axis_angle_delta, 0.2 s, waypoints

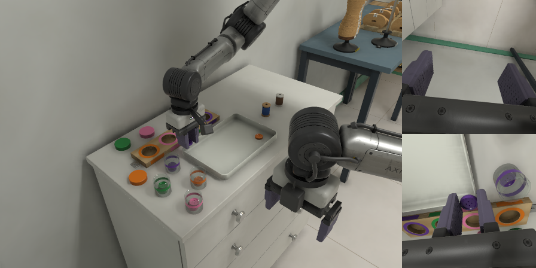R 367 -393 69, -1 0 -100, 100 -3 -1, 24. L 448 -16 141, 0 0 -100, 0 100 0, 94. Base. Camera 823 136 618, -55 -57 -61, -69 72 -5

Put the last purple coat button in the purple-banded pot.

right position: 4.4 -0.2 0.1; rotation: -0.52 -0.85 0.12 0.2; gripper: 2.2
left rotation: -0.62 0.78 -0.06 0.1
base: 0.0 0.0 0.0
